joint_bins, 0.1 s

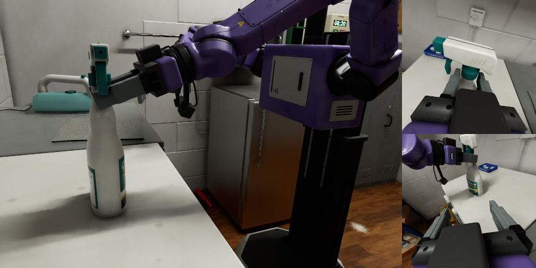R joints 112 27 65 98 63 2 -136, 587 97 146, 44 84 -31, 88 -47 0, 94. L joints 146 20 9 93 17 21 -46, 734 304 191, 94 5 -34, 5 -100 0, 41. Torso joints 644. Camera 749 767 272, -36 -88 -30, -93 36 4

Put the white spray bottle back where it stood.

128 128 128 128 128 128 128 255 140 129 125 141 128 131 128 111 128
